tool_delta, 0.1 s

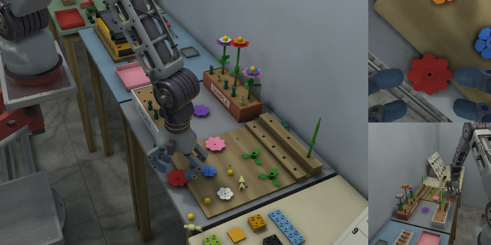R -16 692 640, 0 100 1, 95 0 -31, 47, tips 18 -32 131, 18 32 131, -18 32 131, -18 -32 131. Base. Camera 734, 0 64 77, 100 0 0

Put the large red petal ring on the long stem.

R498500522500500500501t500500501i500500500m500499500r500500500
